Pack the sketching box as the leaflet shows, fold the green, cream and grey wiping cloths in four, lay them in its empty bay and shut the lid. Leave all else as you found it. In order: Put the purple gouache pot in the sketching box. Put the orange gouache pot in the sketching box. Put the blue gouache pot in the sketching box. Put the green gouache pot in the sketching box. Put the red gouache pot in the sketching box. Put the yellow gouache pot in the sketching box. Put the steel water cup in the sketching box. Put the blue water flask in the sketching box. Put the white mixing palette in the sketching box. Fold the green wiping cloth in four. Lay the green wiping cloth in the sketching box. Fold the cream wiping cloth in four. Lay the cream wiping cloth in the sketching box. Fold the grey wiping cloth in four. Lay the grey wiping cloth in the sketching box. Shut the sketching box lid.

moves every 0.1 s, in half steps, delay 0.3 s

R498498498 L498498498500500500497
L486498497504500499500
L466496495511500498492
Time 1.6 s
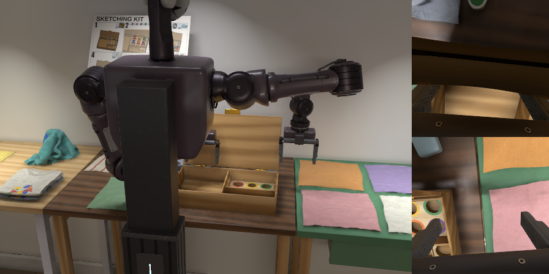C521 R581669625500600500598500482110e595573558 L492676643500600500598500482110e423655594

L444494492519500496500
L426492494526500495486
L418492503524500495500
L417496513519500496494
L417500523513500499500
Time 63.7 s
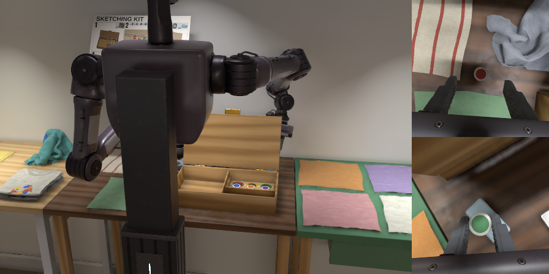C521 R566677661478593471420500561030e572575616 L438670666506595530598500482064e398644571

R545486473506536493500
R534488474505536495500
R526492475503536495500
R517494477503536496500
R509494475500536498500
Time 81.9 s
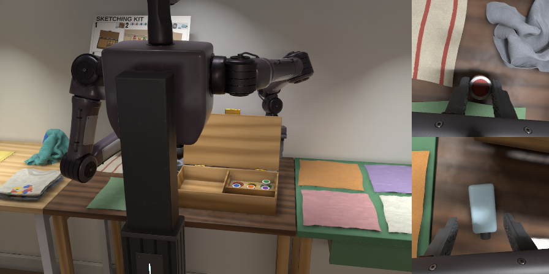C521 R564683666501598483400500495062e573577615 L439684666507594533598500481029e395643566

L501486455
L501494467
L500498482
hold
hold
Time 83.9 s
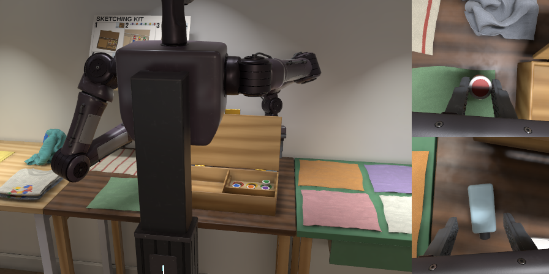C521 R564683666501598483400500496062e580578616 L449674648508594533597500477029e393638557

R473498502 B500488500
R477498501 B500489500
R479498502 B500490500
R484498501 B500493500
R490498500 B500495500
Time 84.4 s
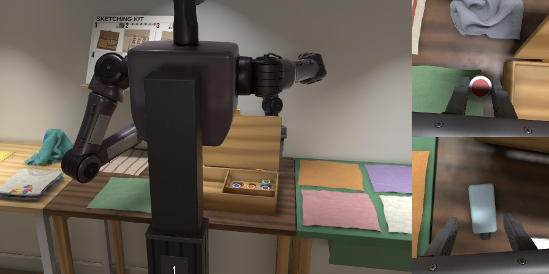C521 R564683666501598483400500496062e585579617 L458674646508594533597500477029e401638556

R492498498 B500497500
hold
hold
L518498492
L543498482
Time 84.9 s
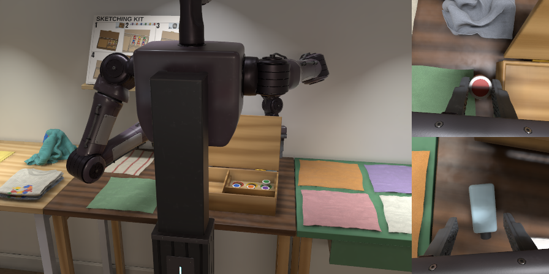C521 R564683667501598483400500496062e587579618 L462674646508594533597500477029e404638555

L564498479500502500500
L579498474
L586498471
L587498473
L589498476500502498500
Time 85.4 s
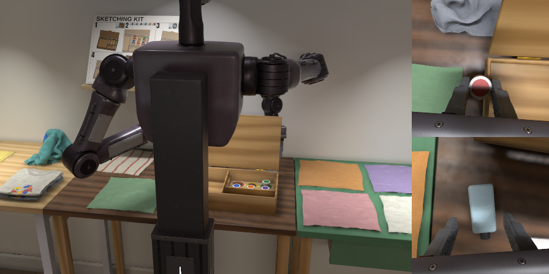C521 R564683666501598483400500495062e587579618 L470674643508594533597500476029e398637567

L590498478
L590498480
L590500482
L587502486
L586504488
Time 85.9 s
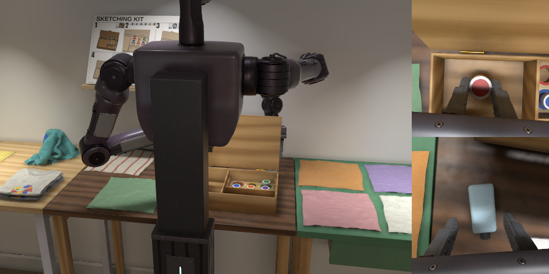C521 R564683667501598483400500495062e587579618 L494674637508594534597500476029e405640591

L584508489
L579516492
L556536497500496498500
L529552500
L510550502500496498500
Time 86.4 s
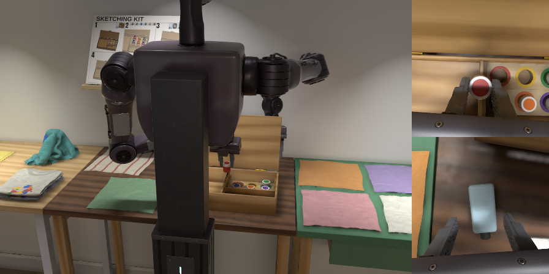C521 R564683666501598483400500495062e587579618 L518676633508594533597500475029e426642602

L502536500
L498518500
hold
hold
hold
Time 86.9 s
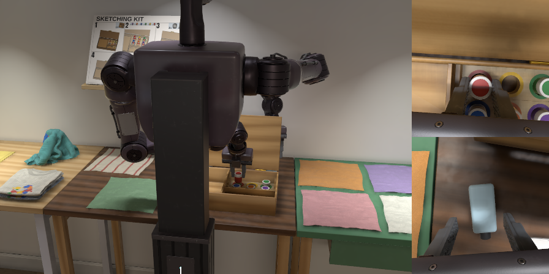C521 R564683666501598483400500495062e587579618 L527687634507594534598500479029e434642603

L498502500
L498504500
L498504500
L498504500
hold
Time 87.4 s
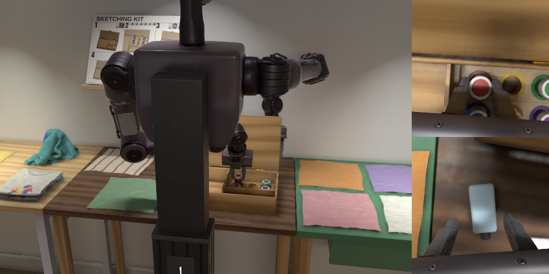C521 R564683666501598483400500495062e587579618 L527689634508594534598500478029e433642603

L498500498
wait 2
L498500500
L498504500
L498506498
L498510498
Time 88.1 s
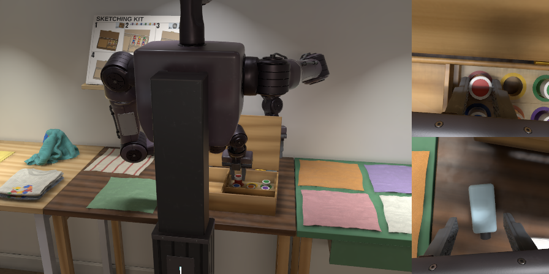C521 R564683666501598483400500495062e587579618 L527690634508594534598500478029e433642603

L498512500
L498510500
L498506498500500500500
L498504498
L498502500
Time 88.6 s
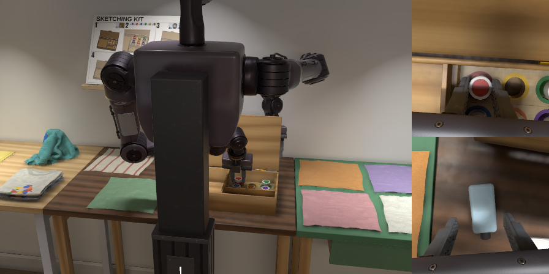C521 R564683666501598483400500495062e587579618 L527693634508594534598500478029e433642602

hold
hold
L498500500500500500510
L498500500500500500507
hold
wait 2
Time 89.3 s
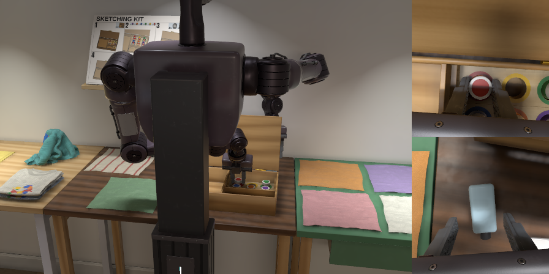C521 R564683666501598483400500495062e587579618 L527693634507594533598500478029e434642602

L498498498
L496496497
L496488497
L498476498
L498452498
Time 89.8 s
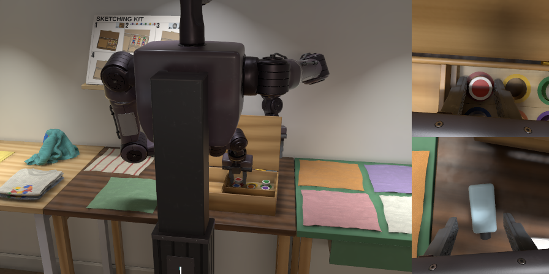C521 R564683667501598483400500495062e587579618 L527694634507594534598500478036e434642602

L498436500
L498456500
L498484498
hold
hold
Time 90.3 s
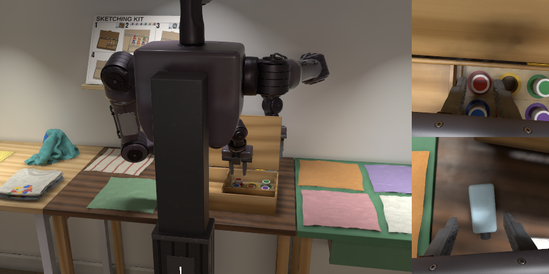C521 R564683666501598483400500495062e587579618 L527683634508594534598500478036e434642603

L460490498502502500505
L423480496504504499510
L406480499504506499500
L405482503504506499512
L408488509504506499500
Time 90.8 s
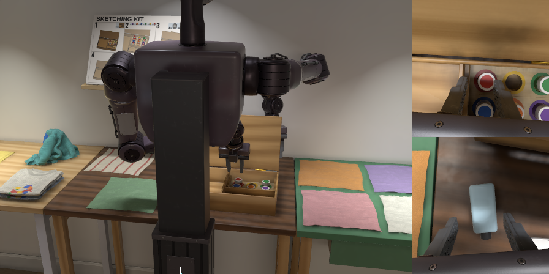C521 R564683666501598483400500495062e587579618 L522681634508594534597500477036e431642603

L411492516504504499500
L410494518504502499500
L410496518504502499500
L410498520504504501500
L412496522504504499500
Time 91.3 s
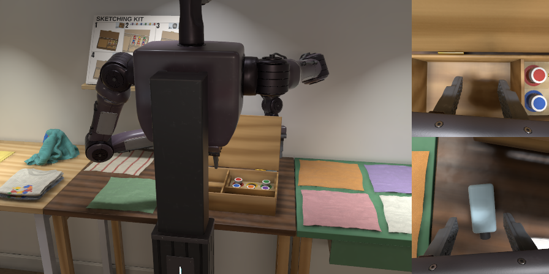C521 R564683666501598483400500495062e587579618 L497677637511592537596499472048e405639597

L415496525506504499500
L416498529506504499500
L418498538506502499500
L417500544504502501500e618520378
L423502555504502501500e654530428
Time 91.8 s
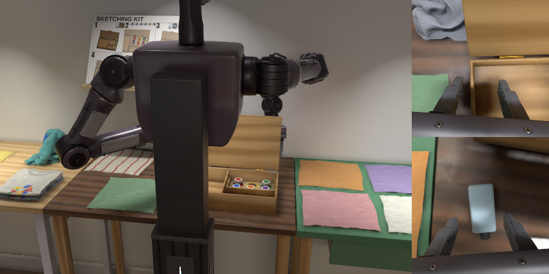C521 R564683666501598483400500496062e587579618 L472676643514590541595500468048e390634573

L431506563502500498500e661534485
L456506574504502499500e628534541
L476508583504506499500e581532572
L496508589507508497500
L508506588509508498500
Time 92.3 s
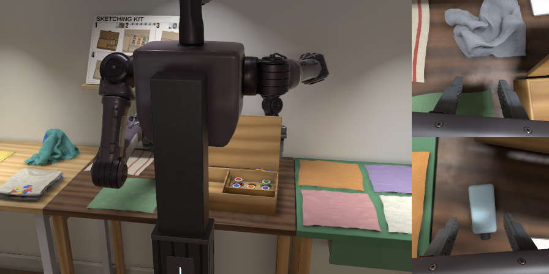C521 R564683666501598483400500495062e586579618 L452677658516589543594500466048e424639547

L512506578507506497500
L510506568504506499500
L509504553504506499500
L506502538
L502500519
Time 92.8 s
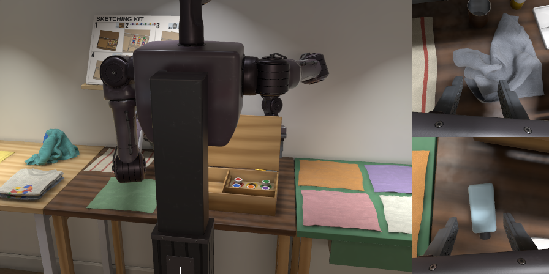C521 R564683667501598483400500495062e587579618 L453680681521586547591499459048e436646567

L501498504502500500500
hold
L499498496
hold
hold
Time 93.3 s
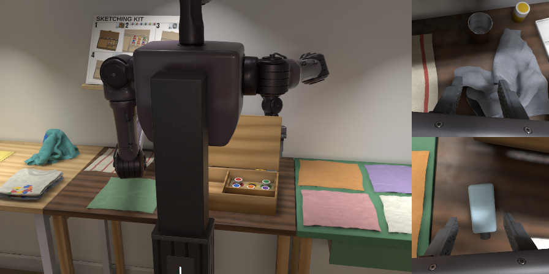C521 R564683667501598483400500495062e587579618 L455681689522585548590500457048e435646576

L512498513500504498500
L528498531502510498500
L545498546502514498500
L556500555502518498497
L561498558502520498500
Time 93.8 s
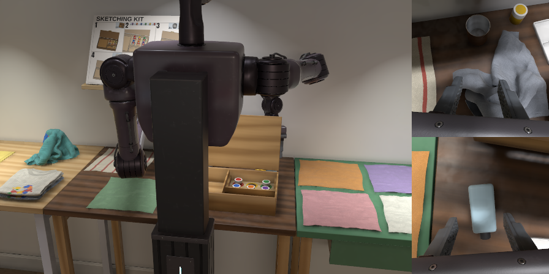C521 R564683666501598483400500495062e587579618 L457680691524585548589500455048e435646577

L562498554502520498500
L565500552502516498500
L565506551504510499500
L562520546504500499500
L555536538502492498500
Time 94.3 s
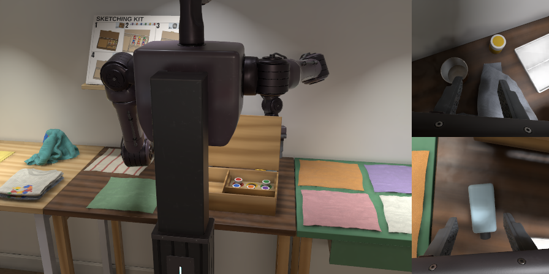C521 R564683667501598483400500495062e587579618 L473681706533583544580500440047e437644594

L545544530502490498500
L534544524502490498500
L521538515502490498500
L513530507500492498500
L505516503500494500500
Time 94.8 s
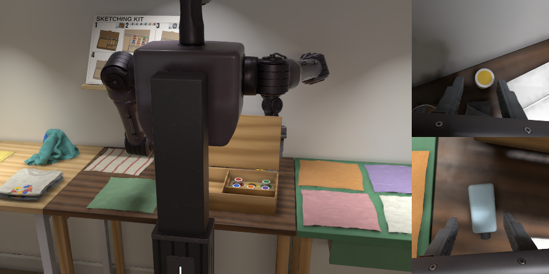C521 R564683667501598483400500495062e587579618 L489690718533582547582500442045e438640607

hold
hold
L496496497500500500495
hold
L498498498
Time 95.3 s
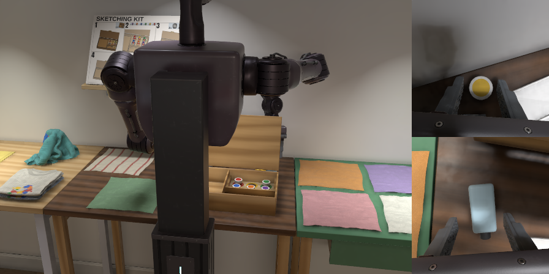C521 R564683667501598483400500495062e587579618 L491695720530582549585500447045e440638610

L498500498500500498495
hold
L498498498500500500495
hold
L498498498500500500495
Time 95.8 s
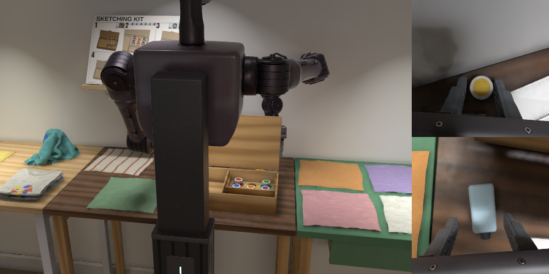C521 R564683667501598483400500495062e587579618 L491695720531582548585500447037e440639610

L498498498
hold
hold
L498498498500500500495
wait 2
L491478492500504500500
L481458486500508500500
L463448474500510500500
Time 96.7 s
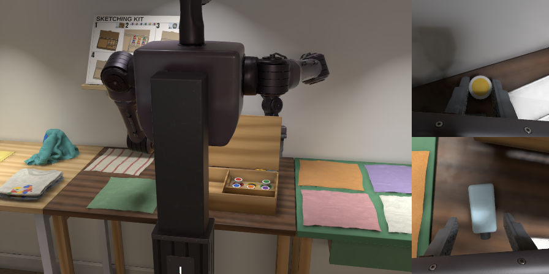C521 R564683667501598483400500495062e587579618 L491695720530582548585500447029e440639610

L449444463500512500500
L437454452498512502500
L432468447
L427482448498496502500
L423490447498488502500
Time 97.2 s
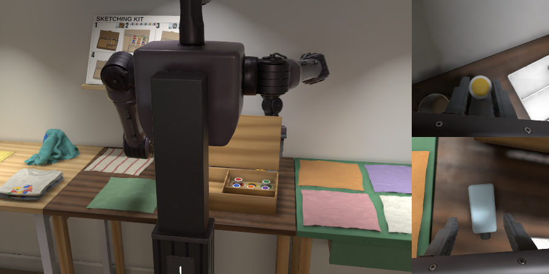C521 R564683666501598483400500495062e587579618 L482683713534582546580500440029e437641604

L424494445496484501500
L427496440496484501500
L439496432498482502500
L453494423498482502500
L467490415495484503500
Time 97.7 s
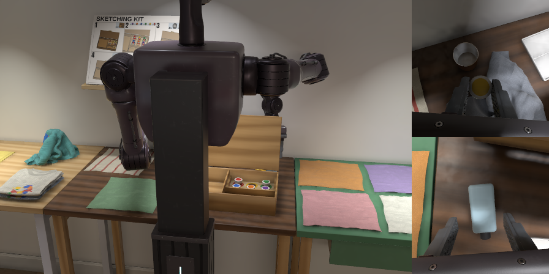C521 R564683666501598483400500495062e587579618 L462680699529584546584500446029e437645589

L480490410493486503500
L489490408493488503500
L491490408493488503500
L501490410494490501500
L512490413496492501500
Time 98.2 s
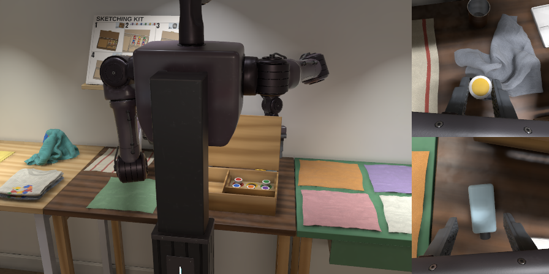C521 R564683666501598483400500495062e587579618 L452678676520586546591500459029e437646568

L533492421498494502500
L554494430498496500500
L568496441e346468551
L574498450498498500500e367474607
L579498457500500500500e403480647
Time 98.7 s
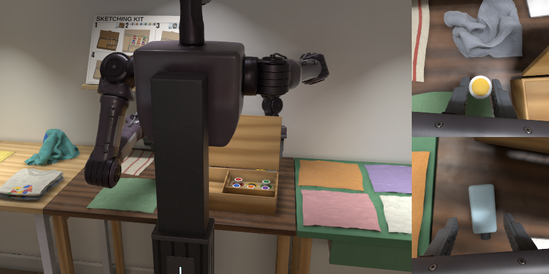C521 R564683666501598483400500495062e587579618 L457675653515589544594500467029e419639547

L579500464e451484655
L585500467e497494642
L590498470502504498500e534506622
L594496473e560518594
L596496471500504498500e576524573
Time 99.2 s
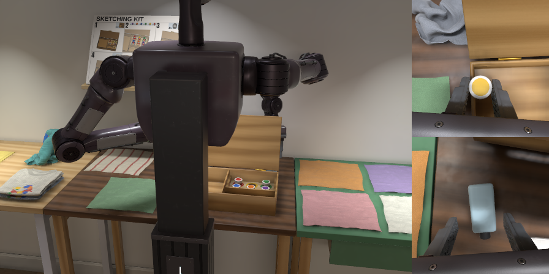C521 R564683667501598483400500495062e586579618 L475674642515589544595500468029e385630579

L596498473502504498500e583524562
L592498481e588522549
L592498483503502496500e590518537
L592500481505502497500e589512531
L590502482e591508525
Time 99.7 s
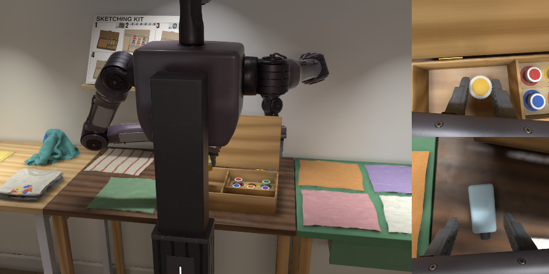C521 R564683666501598483400500495062e587579618 L502674635516587546594501466029e400633607

L589502484505500497500e590506517
L587508484507500497500
L585516485507500497500
L565532493505498497500
L536548504505496497500
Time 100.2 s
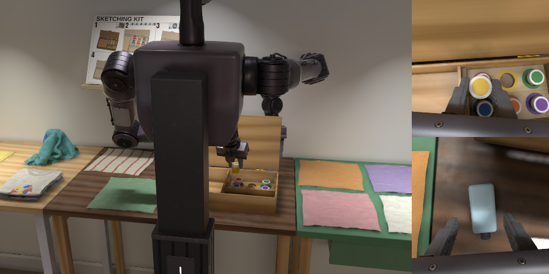C521 R564683666501598483400500495062e587579618 L527675631518585550594501466029e426635617

L515548507505496497500
L505538507503498496500
L501522504
hold
hold
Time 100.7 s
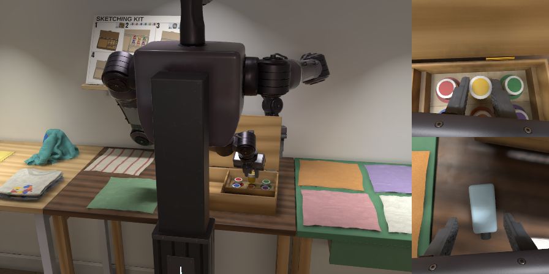C521 R564683666501598483400500495062e587579618 L540685631517582554595501468029e442633619

hold
hold
L498502498
L498504498
L498504498
L498504500
